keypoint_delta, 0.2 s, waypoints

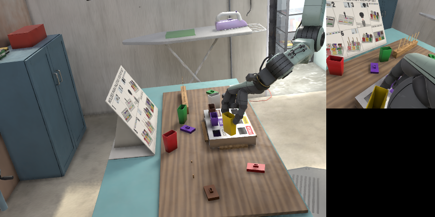R 185 573 1044, -37 91 -18, -43 0 90, 30, tips 19 23 148, 20 90 150, 8 54 76, -13 52 67. Base. Camera 724, -5 44 90, 99 12 0

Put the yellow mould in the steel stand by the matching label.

R539495513485500528508500505t501515498i502485498m500499500r500500500 B500500500
